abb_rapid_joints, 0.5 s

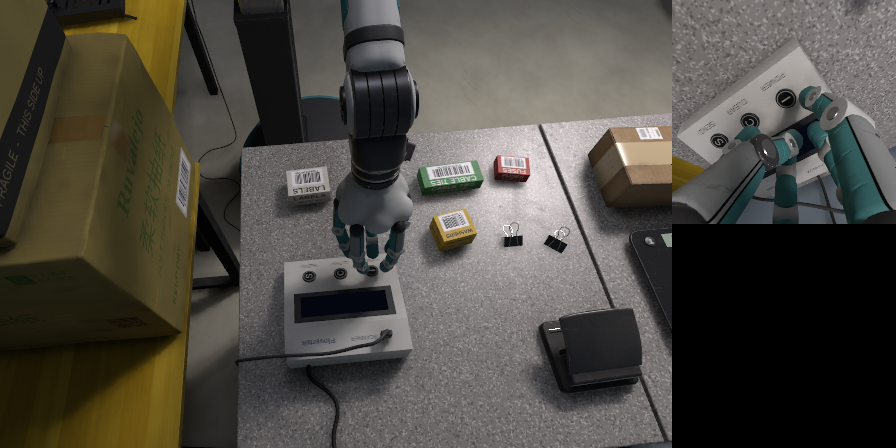R joints 89 59 61 0 47 1, 69 -753 92, 0 -23 -97, 0 -97 23, 31, tips 0 11 140, 28 -6 154, 17 24 155, -15 25 154, -31 -5 154. Torso joints 756. Camera 0 -1020 683, 3 47 -88, 100 -9 -1
MoveAbsJ [89.2,58.7,60.8,-0.3,47.0,1.0], vmax, fine, tool0;
g_MoveTo 30.7;
Set_thumb [0.0,11.2,140.1];
Set_index [28.5,-5.9,154.5];
Set_middle [16.8,24.4,155.0];
Set_ring [-15.1,24.9,154.5];
Set_little [-30.8,-5.2,154.4];
Set_torso [755.8];

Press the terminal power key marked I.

g_MoveTo 22.2;
Set_thumb [0.0,13.0,139.3];
Set_index [20.6,-4.1,141.1];
Set_middle [11.6,16.3,141.2];
Set_ring [-10.9,17.5,140.9];
Set_little [-20.6,-3.1,139.1];
